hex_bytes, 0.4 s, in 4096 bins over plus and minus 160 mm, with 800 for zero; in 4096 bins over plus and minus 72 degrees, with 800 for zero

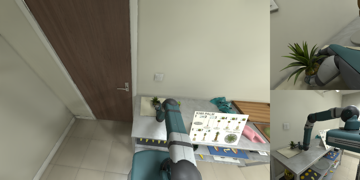R 249 889 677, -47 30 83, 87 0 50, 43, tips 15 16 124, 25 73 125, 6 77 125. Base. Camera 918, 0 70 71, 100 0 0

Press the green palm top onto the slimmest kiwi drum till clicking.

A4080D7247FA7FF803B8A8008008007FC816806800800800800800800
